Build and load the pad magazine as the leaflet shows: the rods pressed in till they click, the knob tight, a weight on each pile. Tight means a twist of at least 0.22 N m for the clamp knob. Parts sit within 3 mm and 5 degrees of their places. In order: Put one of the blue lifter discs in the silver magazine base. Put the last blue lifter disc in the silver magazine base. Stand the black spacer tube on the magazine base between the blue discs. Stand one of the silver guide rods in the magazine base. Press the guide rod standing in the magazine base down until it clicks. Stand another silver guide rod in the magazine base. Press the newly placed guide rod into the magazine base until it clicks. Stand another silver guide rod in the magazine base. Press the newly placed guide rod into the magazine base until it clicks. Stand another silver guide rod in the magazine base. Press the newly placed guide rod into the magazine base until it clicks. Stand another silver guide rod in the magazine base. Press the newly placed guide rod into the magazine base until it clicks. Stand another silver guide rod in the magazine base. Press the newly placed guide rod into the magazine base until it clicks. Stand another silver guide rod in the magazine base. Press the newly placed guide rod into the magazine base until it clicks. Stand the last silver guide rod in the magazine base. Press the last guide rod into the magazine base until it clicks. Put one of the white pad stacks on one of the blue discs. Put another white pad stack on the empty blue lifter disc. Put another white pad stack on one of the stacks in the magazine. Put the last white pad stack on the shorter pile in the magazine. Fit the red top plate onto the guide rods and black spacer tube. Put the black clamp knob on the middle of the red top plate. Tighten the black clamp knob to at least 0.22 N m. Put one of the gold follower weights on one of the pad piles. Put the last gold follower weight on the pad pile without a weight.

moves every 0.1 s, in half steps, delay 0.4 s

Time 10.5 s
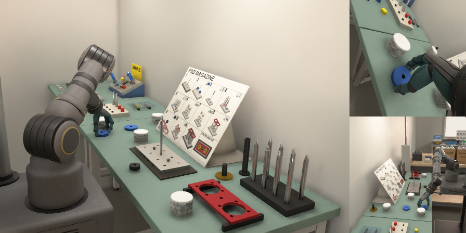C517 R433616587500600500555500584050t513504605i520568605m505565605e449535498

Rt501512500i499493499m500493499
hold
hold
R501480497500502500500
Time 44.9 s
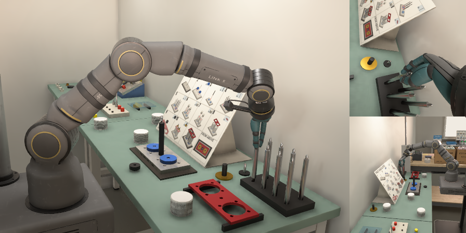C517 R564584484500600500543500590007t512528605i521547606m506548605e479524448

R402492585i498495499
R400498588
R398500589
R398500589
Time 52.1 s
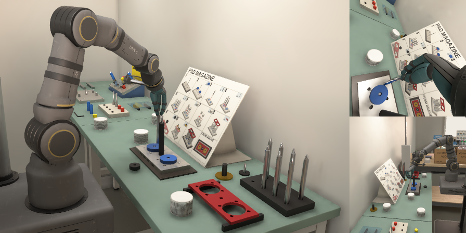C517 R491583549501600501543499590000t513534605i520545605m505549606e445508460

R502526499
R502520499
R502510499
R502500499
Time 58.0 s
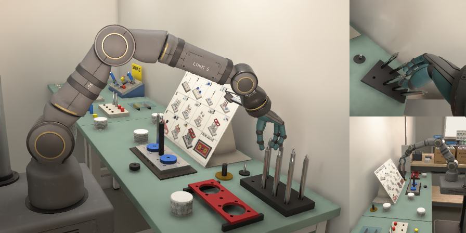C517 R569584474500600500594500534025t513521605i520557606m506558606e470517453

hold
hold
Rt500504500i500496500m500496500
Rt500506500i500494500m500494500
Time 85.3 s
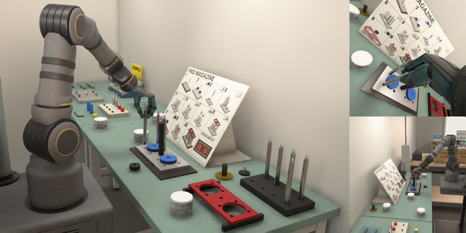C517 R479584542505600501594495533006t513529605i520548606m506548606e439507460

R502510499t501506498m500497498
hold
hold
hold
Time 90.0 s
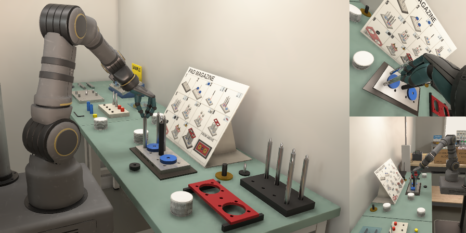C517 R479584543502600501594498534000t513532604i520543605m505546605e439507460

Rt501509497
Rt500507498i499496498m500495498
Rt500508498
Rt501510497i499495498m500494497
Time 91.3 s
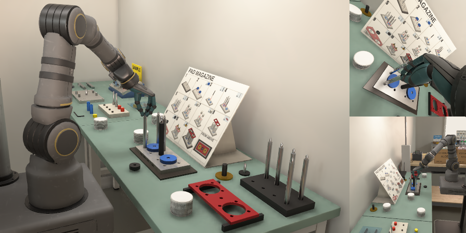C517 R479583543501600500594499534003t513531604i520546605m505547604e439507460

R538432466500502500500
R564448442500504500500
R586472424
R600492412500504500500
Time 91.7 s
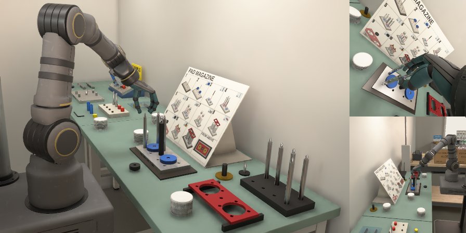C517 R479579542501600500594499534024t513521604i520557605m505558605e438507459

R606498406500504500500
R606500406500504500500
R606500406500504500500
R606502406500504500500
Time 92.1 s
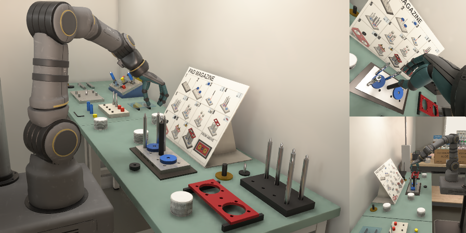C517 R490571533501600500595499532025t513520604i520557605m505558605e435505453

R606502406500504500500
R606502406500504500500
R606500406500504500500
R608502405500504500500
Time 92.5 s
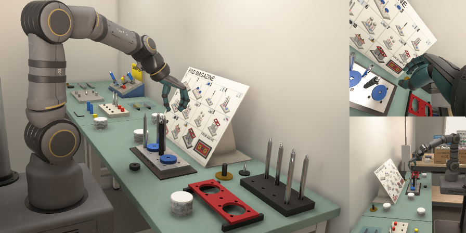C517 R507571518500600500595499530025t513520604i520557605m505558605e434505449

R607500404499504498500
R606502406499504498500
R605502404499504498500
R606502406500504500500
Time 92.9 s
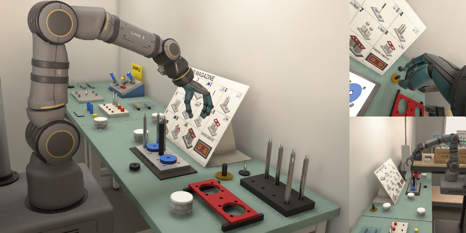C517 R524571503500600501596500528025t513520604i520557605m505558605e437505449

R606502406500504500500
R606502406500504500500
R605502404499504498500
R606500406499504498500
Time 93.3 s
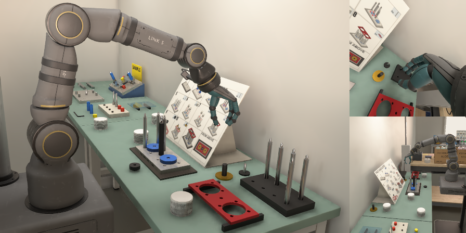C517 R541572487500600500596500526025t513520604i520557605m505558605e444506451

R604502407499504498500
R603504408500504500500
R597508414502504499500
R575522432
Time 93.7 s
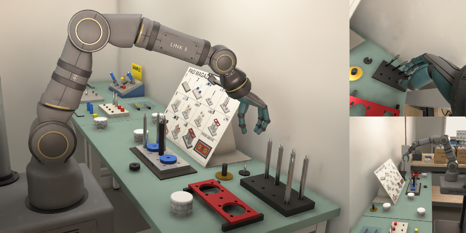C517 R558572472500600500597500524025t513520604i520557605m505558605e456510452

R549534455501504497500
R524532478499502498500
hold
hold
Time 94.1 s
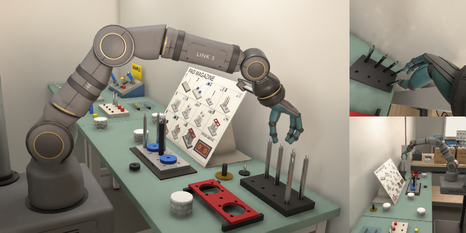C517 R575573457499600500598501522025t513520604i520557605m505558605e470517450

hold
hold
hold
hold
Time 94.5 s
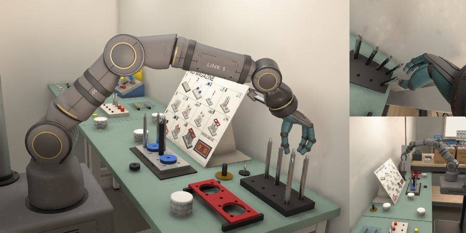C517 R579577453500600500598500521025t513520604i520557605m505558605e476522448

hold
R499498503
hold
hold
R500500500
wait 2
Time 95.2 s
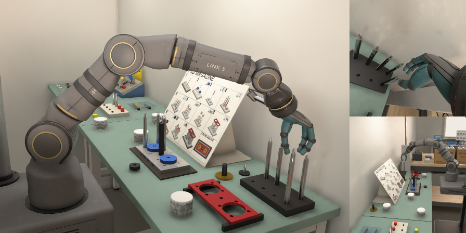C517 R579577453500600500598500521025t513520604i520557605m505558605e476522448

R500514500
R500528500
R500544500
R499550498
R499550498
R499544498
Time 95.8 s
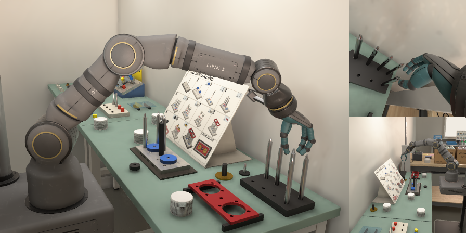C517 R579578454500600500598500521025t513520604i520557605m505558605e476521448

R500530500
hold
hold
hold
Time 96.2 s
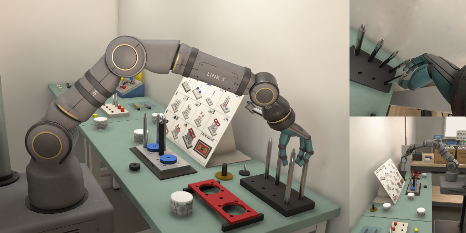C517 R579586453500600500598500521025t513520604i520557605m505558605e477522448

hold
Rt500504501i500496500m500495500
hold
Rt500504500i500495500m500495500
Rt500505500i500495500m500494500
Rt500505500i500495500m500495500
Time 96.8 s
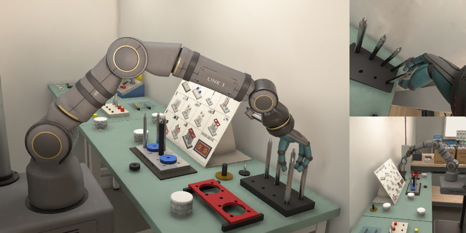C517 R579589453500600500598500521025t513520604i520557605m505558605e478523448

Ri500495500m500494500
Rt500505500i500495500m500494500
Rt500501500i500495500m500494500
Rt500503499i500498500m500498499
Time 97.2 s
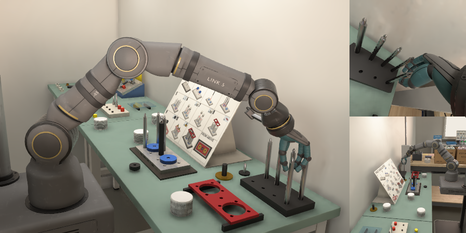C517 R579589453500600500598500521015t513525605i520552605m505552606e478523448

Rt500507498i499498499m500498498
Rt500509497
Rt500509498i499497499m500496499
Rm499496498
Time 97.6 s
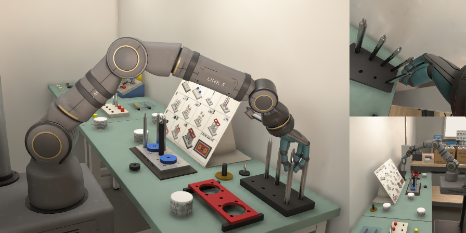C517 R579589453500600500598500521007t513527605i520548606m506547606e478523448

Rm499495498
hold
hold
R500488500
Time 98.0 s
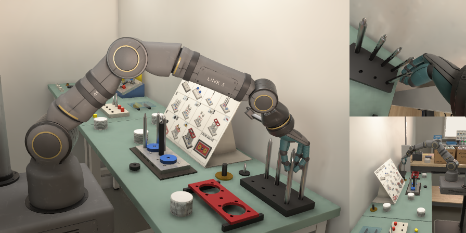C517 R579589453500600500598500521006t513528605i520548606m506547606e478523448

R500474500
R502452499500498500500
R500432500500494500500
R499406498500488500500
R492386502500480500500
R470382516500474500500
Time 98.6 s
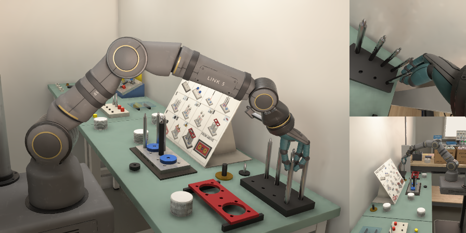C517 R579588454500600500598500521006t513528605i520548606m505547606e478523448

R443392533502470499500
R412420548502472499500
R393446558502472499500
R383466565500474500500
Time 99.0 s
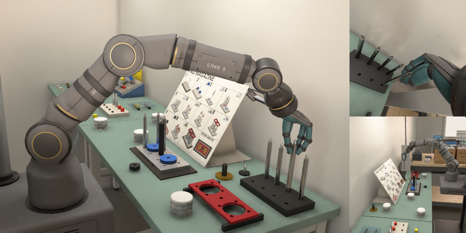C517 R579574453500600500596500526006t513529605i520548606m505547606e476521447

R380474567501474502500
R379476570501474502500
R377476571501474502500
R380476576501474502500
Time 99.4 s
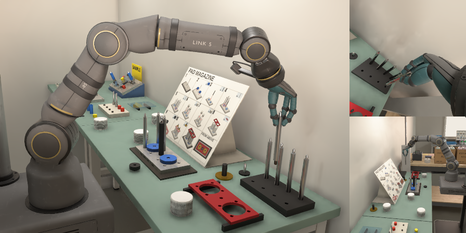C517 R567560460501600501591499541006t513529605i520548606m505547606e466514447

R383478577499474503500
R387478581499472503500
R389478585501474502500
R394476589501474502500
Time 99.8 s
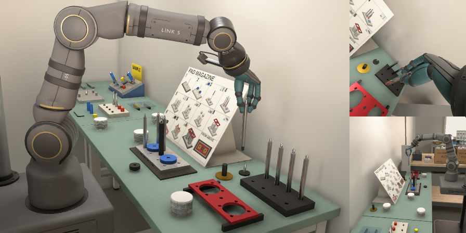C517 R548555471501600501584498554006t513529605i520548606m505547606e449507447

R396476593501474502500
R399476595500474500500
R403476598500474500500
R407476601500474500500
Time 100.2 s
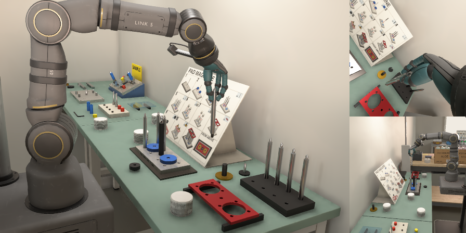C517 R529551484501600501575499566006t513529605i520548606m505547606e435505447

R408478604501472502500i499495498m500497499
R411488605501470502500
R413504604503468501500
R419532598503466501500
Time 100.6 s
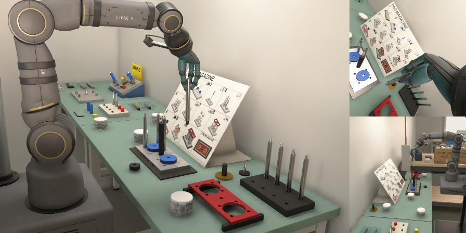C517 R512548500501600501565498576006t513529605i520548606m505547606e425506445

R427562587503464501500
R443592567500464500500
R461614546500466500500
R479628525502470499500
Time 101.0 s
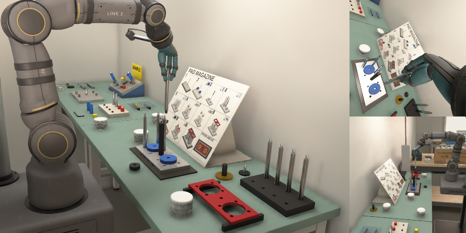C517 R497545517501600501551499586006t513528605i520547606m505547606e424506445

R492630511503474501500
R498612501503478501500
R502586499500484500500
R501552497500490500500
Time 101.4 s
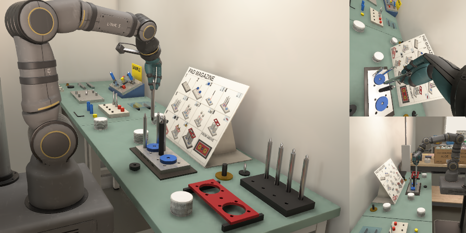C517 R486558530501600501533498594006t513528605i520547606m505547606e427505446

hold
hold
R502500499
hold
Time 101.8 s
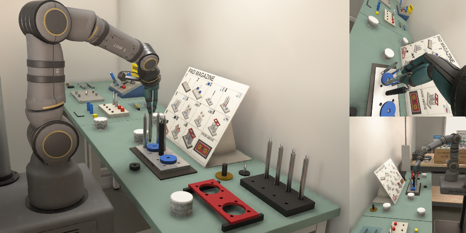C517 R485577531500600503520497598006t513528605i520547606m505547606e433505449

hold
hold
hold
R504498498
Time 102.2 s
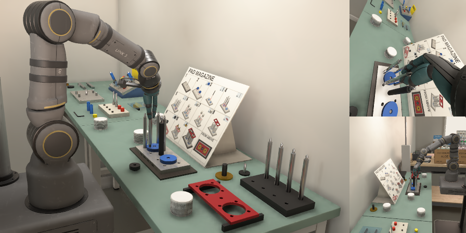C517 R485581531500600502518498598006t513528605i520547606m505547606e435505450

hold
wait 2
R504504498
R504510498
R504514498
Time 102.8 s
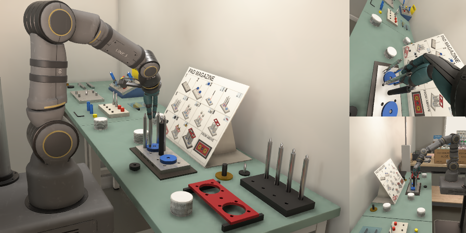C517 R485581531500600502518498598006t513528605i520547606m505547606e435505450

R504516498
R502516499
R501516497
R502516499
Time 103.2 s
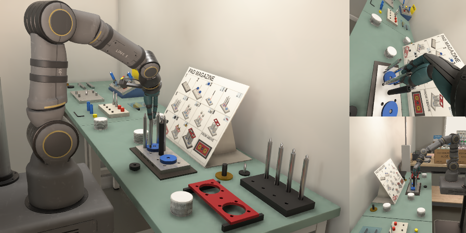C517 R485581531500600502518498598006t513528605i520547606m505547606e435505450

R502514499
R502516499
R502518499
hold
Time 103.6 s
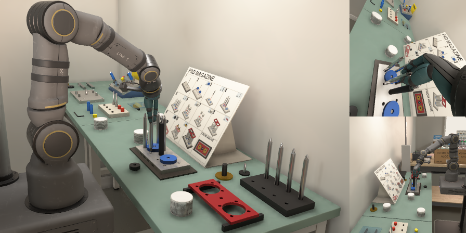C517 R486584531500600502518498598006t513528605i520547606m505547606e436505451

R502508499
hold
hold
hold
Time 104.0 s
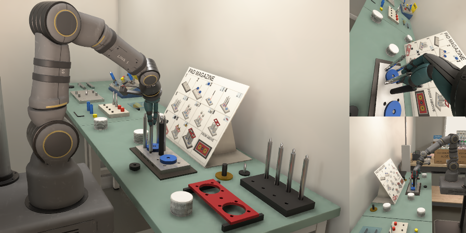C517 R486587531500600502518498598006t513528605i520547606m505547606e437505451

Rt501506499i500497499
R502500499500502500500t500502500i500499500m500499500
Rt500499500i500501500m500501500
R500498500500500500500i499501500m500502500
R500490500t500498500i499502500m500502500
R500480500497498499500t500498500i500503500m500503500
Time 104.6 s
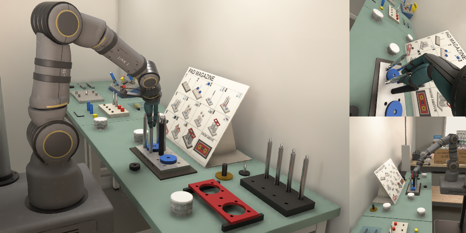C517 R486588531500600502518498598006t513528605i520547606m505547606e438506452

R500472500496500500500t500495499i500506499m500507499
R498472501496500500500t500496499
R498478501t500498499i500504500
R500488500
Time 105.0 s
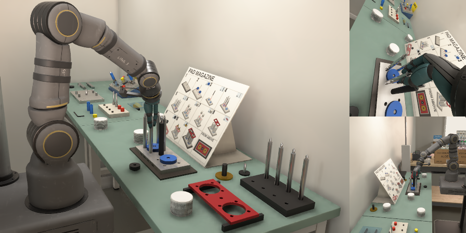C517 R485588531500600502518498598010t513526605i520549606m505549606e438506452

hold
hold
hold
Rt500503500i500497500m500497500
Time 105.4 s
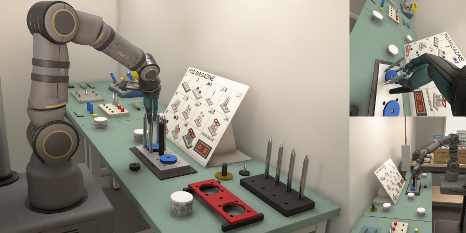C517 R485584531500600500518500598020t512523604i520555605m505555605e436505451

Rt500505500i500494500m500495500
Rm500495500
Rt500504500i500494500m500495500
Rt500504500i500494500m500495500
Rt500504500i500494500m500495500
